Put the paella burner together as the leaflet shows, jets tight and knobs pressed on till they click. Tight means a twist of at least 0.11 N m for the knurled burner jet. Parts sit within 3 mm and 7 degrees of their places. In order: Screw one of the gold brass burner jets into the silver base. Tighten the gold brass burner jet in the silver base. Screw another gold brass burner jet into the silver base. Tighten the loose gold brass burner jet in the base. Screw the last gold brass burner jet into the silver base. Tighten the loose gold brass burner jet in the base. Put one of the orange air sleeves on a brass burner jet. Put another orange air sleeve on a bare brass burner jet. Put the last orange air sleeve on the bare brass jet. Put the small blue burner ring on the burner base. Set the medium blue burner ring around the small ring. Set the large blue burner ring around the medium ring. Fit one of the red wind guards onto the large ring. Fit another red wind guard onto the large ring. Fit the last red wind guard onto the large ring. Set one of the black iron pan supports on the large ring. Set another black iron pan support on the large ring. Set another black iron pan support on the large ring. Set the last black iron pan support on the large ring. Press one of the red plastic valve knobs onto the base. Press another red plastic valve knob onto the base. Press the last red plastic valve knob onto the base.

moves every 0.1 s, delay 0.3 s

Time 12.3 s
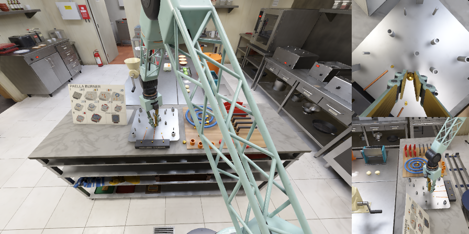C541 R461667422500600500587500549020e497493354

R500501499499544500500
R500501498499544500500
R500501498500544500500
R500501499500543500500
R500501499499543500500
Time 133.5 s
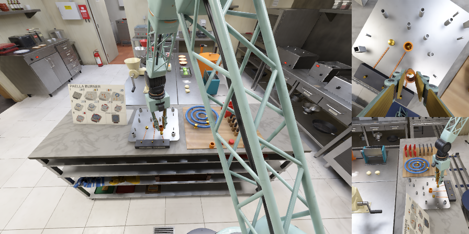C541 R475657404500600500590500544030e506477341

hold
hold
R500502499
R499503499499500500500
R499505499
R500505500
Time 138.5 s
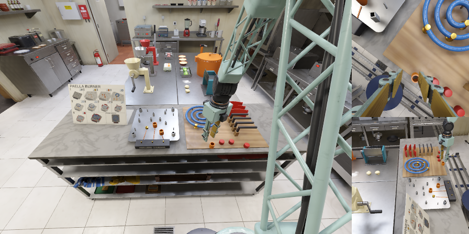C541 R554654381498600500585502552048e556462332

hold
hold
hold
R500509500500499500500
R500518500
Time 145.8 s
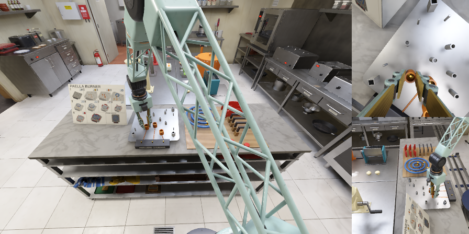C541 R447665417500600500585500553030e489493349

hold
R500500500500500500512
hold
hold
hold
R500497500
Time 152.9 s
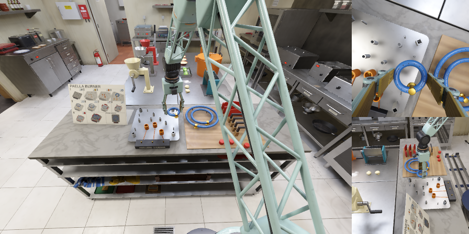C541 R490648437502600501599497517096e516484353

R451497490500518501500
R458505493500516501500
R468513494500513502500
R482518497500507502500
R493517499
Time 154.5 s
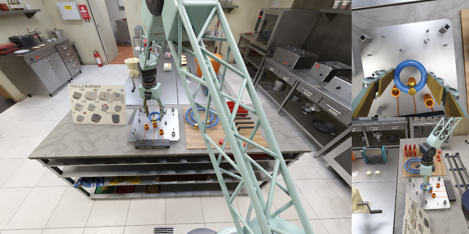C541 R461654432501600499597499478096e499491353

R500506500
R500504500
R500503500
R500502500
R500502500
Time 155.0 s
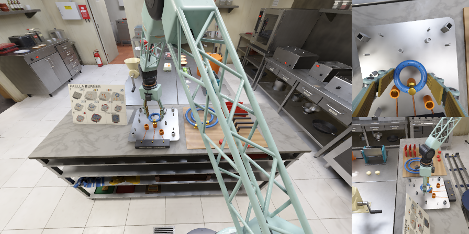C541 R461657432501600499598498478096e499493355

R500502500
R500502500
R500504500
R500500500
hold
hold
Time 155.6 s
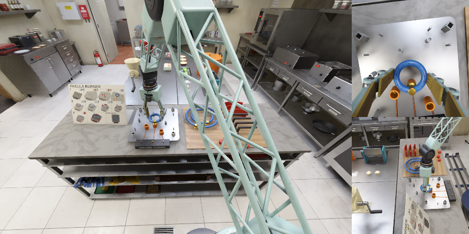C541 R461658432501600499598499478096e499493356

hold
hold
hold
R500500500500500500512
hold
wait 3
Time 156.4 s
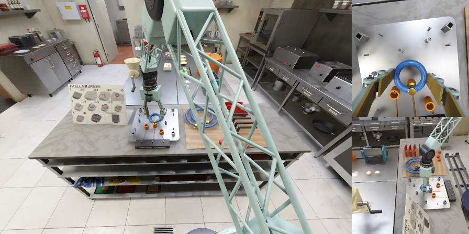C541 R461658432501600499598499478104e499493355

R500491500
R500479500
R504465500500499500500
R509458500500497500500
R524467500499486500500
R540485499499473500460
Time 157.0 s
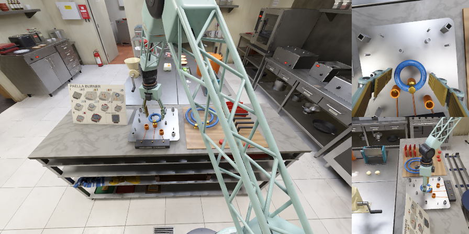C541 R461653432501600499598499478108e500489352

R551502500499466500460
R555506498499465500460
R554505498499466500500
R555507498499466499460
R554507498500466499460
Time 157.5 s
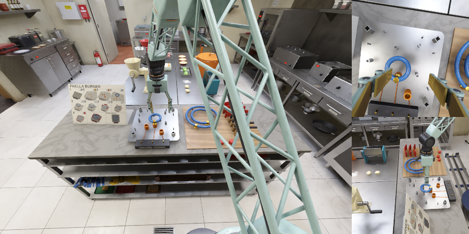C541 R478643432500600500599500516104e513481349

R555507498500466499461
R555506499500466498500
R554506500500466498500
R554506498500466499500
R555506498500465499500
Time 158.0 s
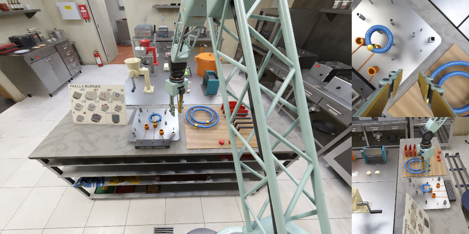C541 R506646431499600499571501571033e529478350

R555507499500465499500
R554507499500466498500
R555507498500466498500
R553507498500466499500
R547511498500470499500
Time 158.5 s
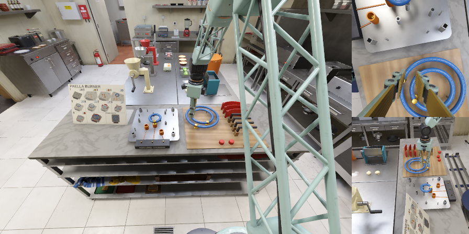C541 R534649431499600500516501599031e544478352

R538516499500475499500
R523519499500485498500
R510517500501494498500
R501511500
hold
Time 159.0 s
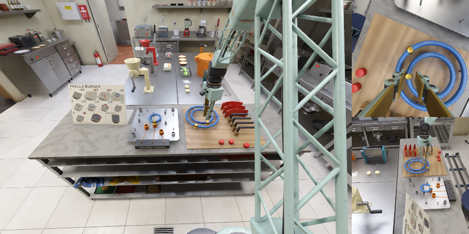C541 R558655430498600499464500593031e557481356

hold
hold
R500507500
R500514500500501500500
R500519500
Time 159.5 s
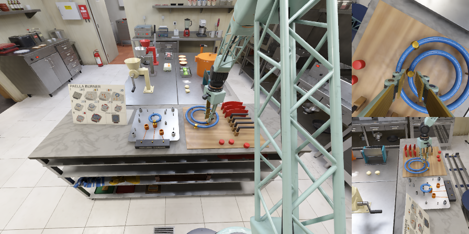C541 R559659430500600500462500593031e557482357

R500518500
R500515500
R500512501501500500500
hold
R500503499
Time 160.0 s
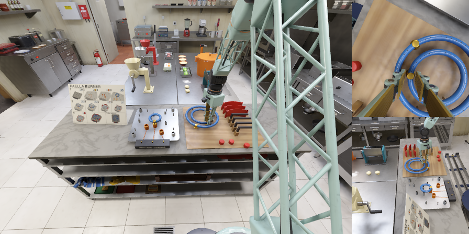C541 R559666430500600500463500593031e557486362

hold
R500502499500500500469
hold
hold
R500501499
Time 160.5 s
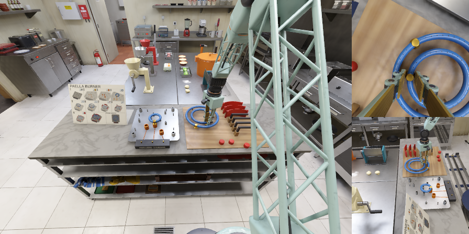C541 R559668431500600500463500593030e557487362

hold
hold
hold
hold
R500488499
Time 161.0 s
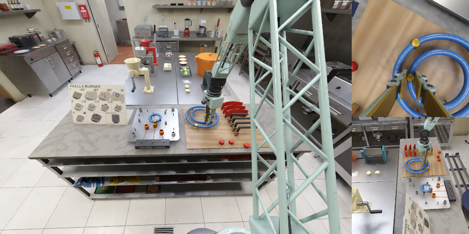C541 R559668430500600500463501593022e557487362

R498474499
R491458499501502500500
R481454499501505500500
R464465497500510500500
R450480495500515501500
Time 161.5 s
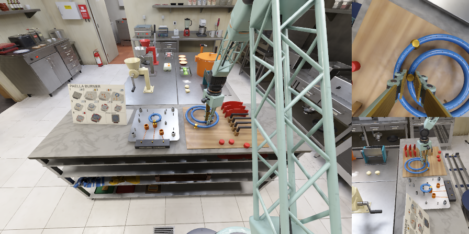C541 R558662430500600500463500593021e556482357

R442492495500517501500
R440494494500516501500
R440493494501516502500
R441493494501516502500
R441493494501516502500
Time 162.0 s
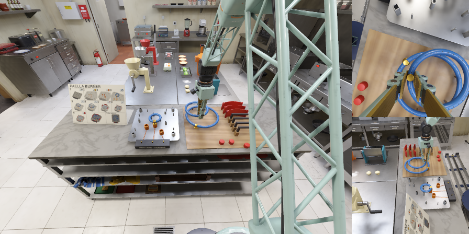C541 R537650428502600499486501599021e541476350

R441493494501516502500
R441493494501516502500
R441493494501516502500
R441493494501516502500
R441493494500516502500
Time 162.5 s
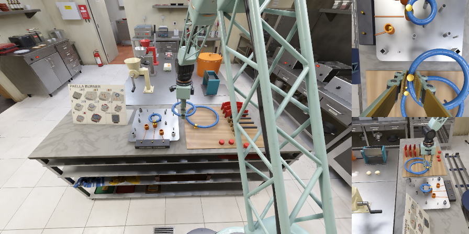C541 R506647424502600499516500599021e524476346

R441493494501517502500
R441493494501517502500
R441494494501516502500
R443494494501515502500
R446499495501515502500
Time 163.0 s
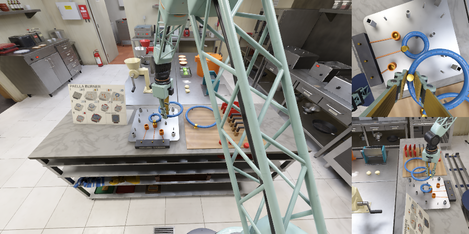C541 R476643421502600498546501589021e508478343

R452505495501514501500
R468519497501509501500
R484529499
R497529500
R501522500
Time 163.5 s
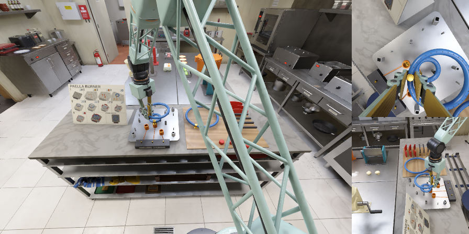C541 R449644418501600498568501573021e494484343

R502510500
hold
hold
hold
R501499500502500499500
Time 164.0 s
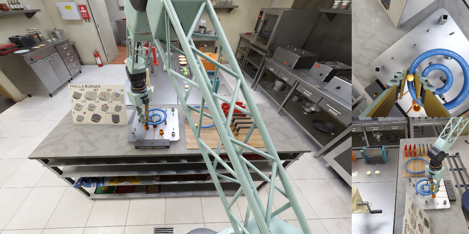C541 R447655417499600498568502573021e492488346

R501500498
R501501497
R501503498
R501504499501500499500
R500505500
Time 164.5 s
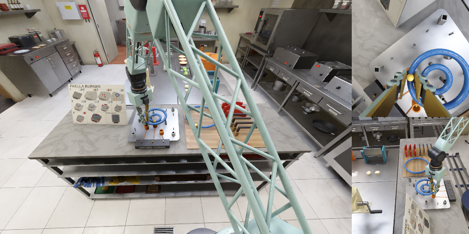C541 R447655417500600499568501573021e492488346

R500504500
R500503500
R501502500
R500502500501500499500
R500502500
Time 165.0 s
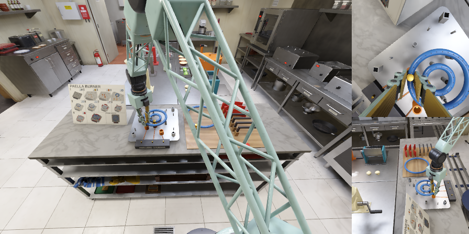C541 R447658417500600500568500573021e491489346

R500502500
R500503500
R500499500
hold
hold
hold
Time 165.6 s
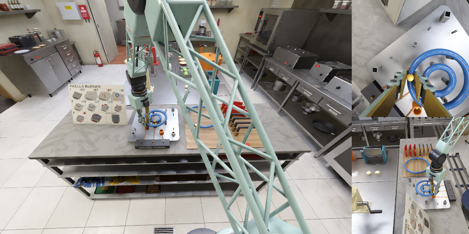C541 R447659417500600500568500573021e491490347

hold
hold
R500500500500500500510
R500500500500500500509
hold
hold
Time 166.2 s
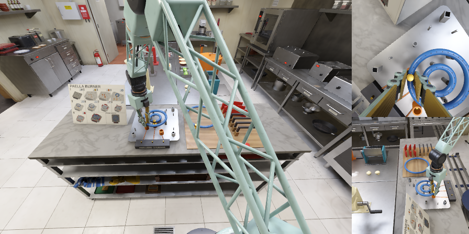C541 R447659417500600500568500573021e491490347

hold
hold
R500497500
R500486500
R501473500
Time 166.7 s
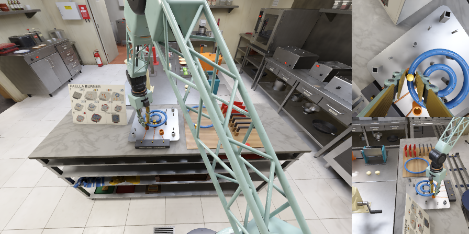C541 R447659417500600500568500573031e491489347

R505459499
R514457500500499500511
R532471500501497499500
R547490501502496498500
R555503501502495497500
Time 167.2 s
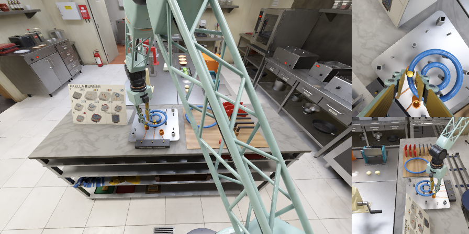C541 R448646417500600500568500573031e496481340

R557505501502495497500
R556506501502495497500
R556507501503496497500
R556507500503496496500
R557507500503495496500
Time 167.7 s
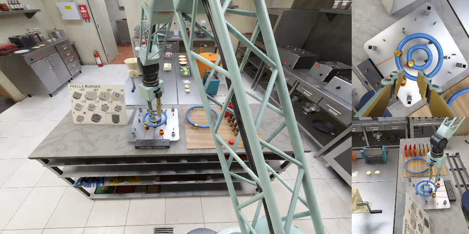C541 R473643417502600505562495578042e510474338

R556506501503495496500
R556506500503496496500
R556506500502496496500
R556507500502495496500
R557506501503495496500
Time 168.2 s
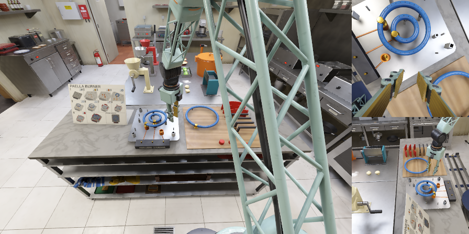C541 R501646418504599510555489583042e523470338

R553509501503496496500
R544515501502497497500
R531521502502498497500
R517521502
R506516501
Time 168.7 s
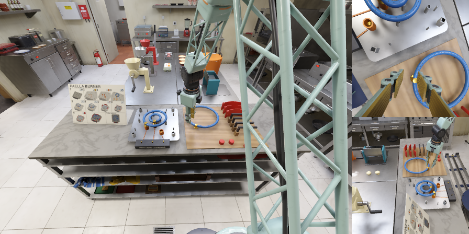C541 R529650418507599515548484586042e537469341

R501509501
hold
hold
hold
R500509502
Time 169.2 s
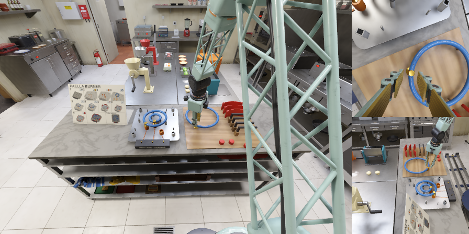C541 R536658419508598516547482587042e538473345

R500517503499499500500
R501524504
R502523504
R502519503
R501515503
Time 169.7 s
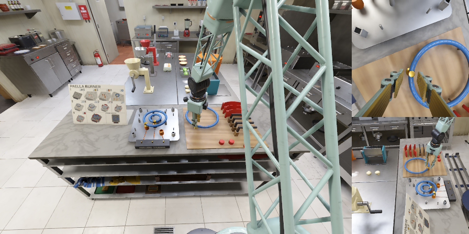C541 R536662420508598515546482587042e537477350

R500508501
hold
hold
R501499500500500500460
R501500500500500500460
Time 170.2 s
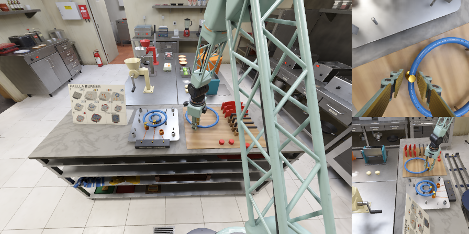C541 R536670421508598515546482587042e537481355

R500500500500500500460
hold
hold
hold
hold
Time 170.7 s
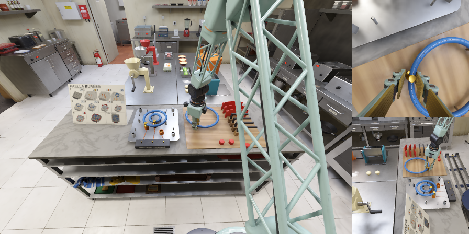C541 R536670421508598516546482587030e537481355

hold
R500494500
R500488500
R500481501
R501480501
R501480501
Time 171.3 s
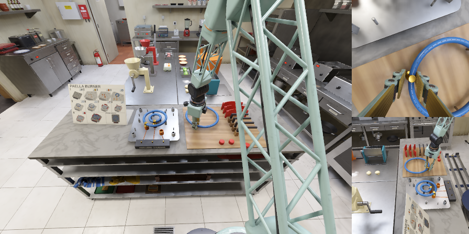C541 R536668421508599514546484588029e538480354

R501485501
hold
hold
hold
hold
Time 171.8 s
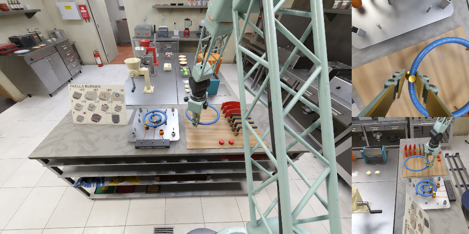C541 R536661421507599514546484587029e538476349

R501497500503500498500
hold
R500493500503500498500
R499486500
R494478498502498499500
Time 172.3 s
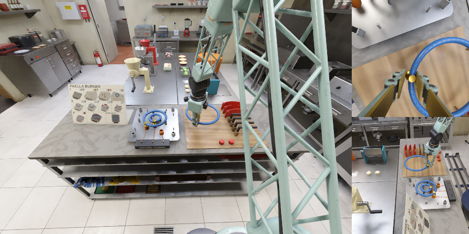C541 R536661421508599515546483587029e538476349

R486473496502494499500
R475476493502488498500
R465481490502484498500
R459487488502482498500
R456489488502481499500
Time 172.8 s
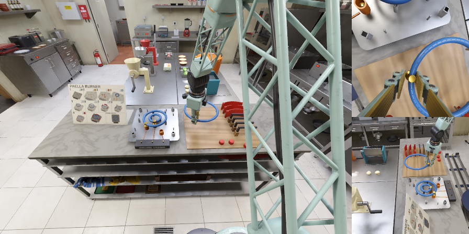C541 R530652419507598516538483591029e536470341

R456489488502481500500
R456490488502481500500
R456490488501481500500
R456489488502481500500
R456489488502482501500
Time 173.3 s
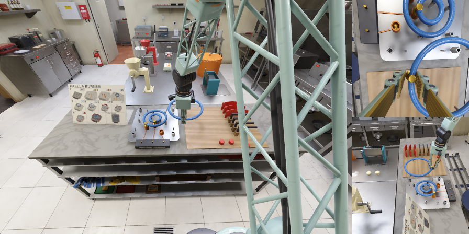C541 R509647413504598518504481598029e526466333

R456489488502481502500
R457491489502481502500
R459493489501481501500
R466501491502485501500
R475513494502490502500
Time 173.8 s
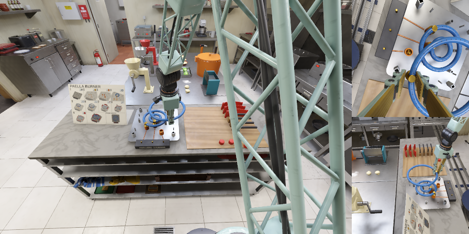C541 R487642406498598518469482593029e517464326

R486524497502495503500
R494528498
R499525500
R501518501
R501509501
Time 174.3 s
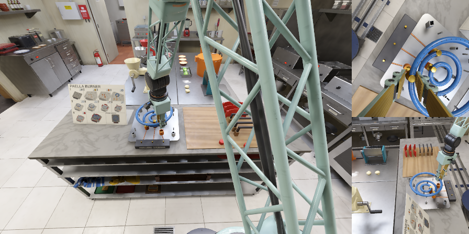C541 R475650403495598518454482587030e510468330

hold
R500499500
hold
hold
R500499500502500503500
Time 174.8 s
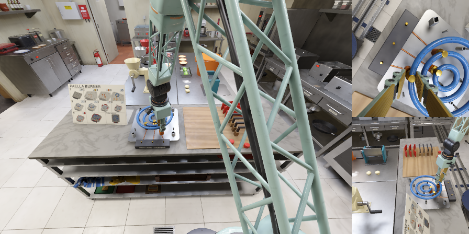C541 R476655403495598517455482587029e508471334

R499500499501501504500
R499502499501501504500
R499503500
R500504500
R501504500
R500504500
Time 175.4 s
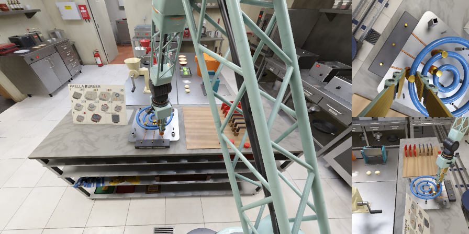C541 R475656403492598516456482588030e509472335

R500502500
R500501500
R500501500
R500502500
R500501500
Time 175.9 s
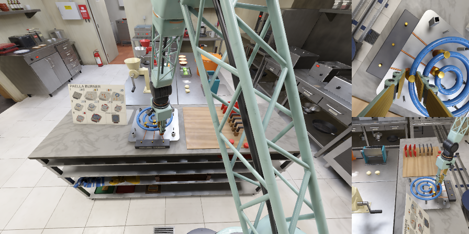C541 R475659403492598516456482588029e508473337

R500502500
R500503500
R500504500
R500498500
hold
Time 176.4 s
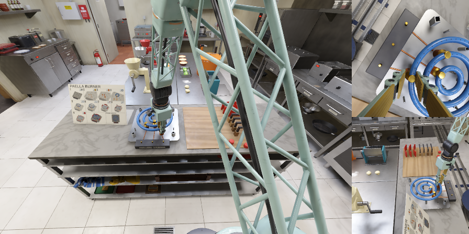C541 R475660403492598516456482588029e508474337

hold
hold
hold
hold
R500500501500500501510
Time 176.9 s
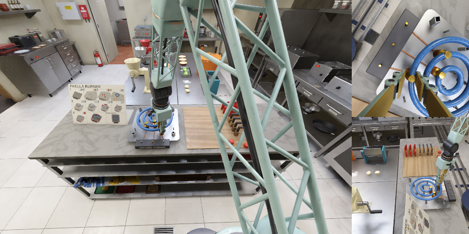C541 R475660403492598517456482588029e508474337

R500500500500500501509
hold
hold
R501495499
R501484499
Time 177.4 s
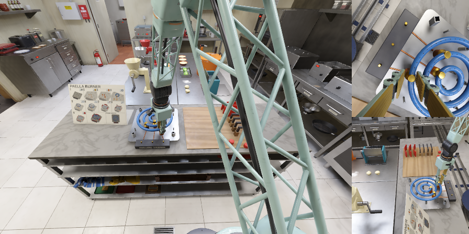C541 R475660403492598515456482588039e508474337

R504468498
R511457500
R522460507499501500500
R536476517498503499500
R546494526497504499481
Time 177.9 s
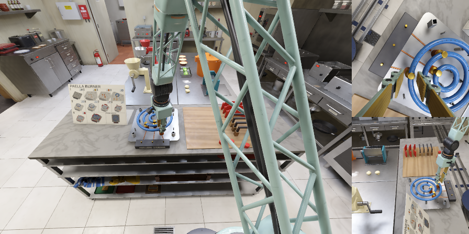C541 R476651402491598517456481588039e513467329

R551502529497505499500
R552502529498505499500
R551502530499504499500
R551502529499504498500
R551501529499505498500
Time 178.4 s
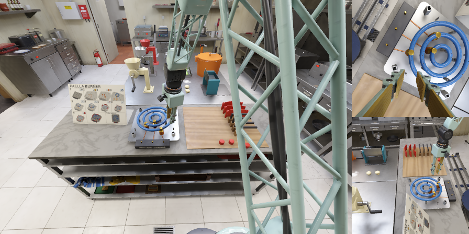C541 R496642413492599514461484591024e527466333

R550502529499505498500
R551502529499505498500
R551502529499504498500
R551502529499504498500
R551502529499505498500
